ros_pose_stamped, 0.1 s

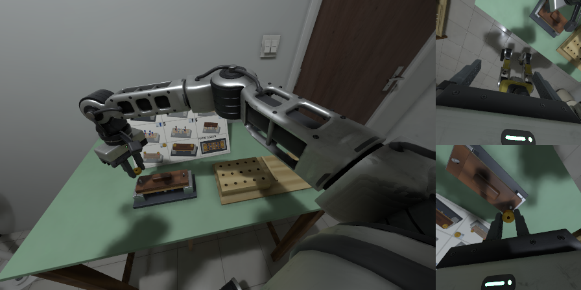R 502 18 126, -1 0 -100, -58 82 0, 25. L 304 157 407, 0 0 -100, 0 -100 0, 110. Base. Head -31 39. Camera 114 -44 471, 67 -40 -63, -52 -86 0
right_pose: {position: {x: 0.5022, y: 0.0176, z: 0.1257}, orientation: {x: 0.302, y: -0.953, z: 0.000, w: 0.006}}
right_gripper: {position: 0.0248}
left_pose: {position: {x: 0.3038, y: 0.1568, z: 0.4069}, orientation: {x: -1.000, y: -0.001, z: -0.001, w: 0.001}}
left_gripper: {position: 0.1100}
base: {forward: 0.0000, left: 0.0000, turn_left: 0.000}
head: {pan: -0.541, tilt: 0.681}

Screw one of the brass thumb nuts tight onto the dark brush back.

right_pose: {position: {x: 0.5065, y: 0.0290, z: 0.1143}, orientation: {x: 0.325, y: -0.946, z: 0.000, w: 0.000}}
right_gripper: {position: 0.0000}
left_pose: {position: {x: 0.3037, y: 0.1563, z: 0.4069}, orientation: {x: -1.000, y: -0.001, z: -0.001, w: 0.001}}
base: {forward: -0.0002, left: 0.0000, turn_left: 0.000}
